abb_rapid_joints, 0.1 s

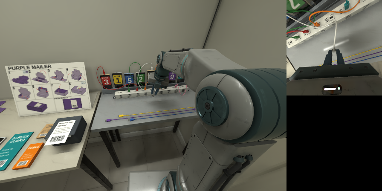R joints 5 2 9 102 9 64 14, 500 62 105, 19 16 -97, -20 -96 -19, 14. Torso joints 220. Head -2 38. Camera 10 147 464, 79 -3 -61, -3 -100 0
MoveAbsJ [5.3,1.7,9.4,102.2,8.7,64.4,13.9], vmax, fine, tool0;
g_MoveTo 13.9;
Set_torso [219.7];
Set_head [-1.9,37.8];

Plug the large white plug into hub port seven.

MoveAbsJ [8.5,-0.2,6.3,105.0,8.9,57.2,2.0], vmax, fine, tool0;
g_MoveTo 0.0;
